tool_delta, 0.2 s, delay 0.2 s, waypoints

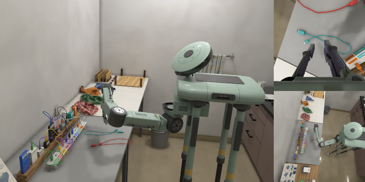R -169 810 1772, 5 100 7, -88 8 -46, 30. Base. Camera 1734, 1 31 95, 100 -4 0

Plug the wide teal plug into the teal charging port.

R512462501505502535500 B500500500
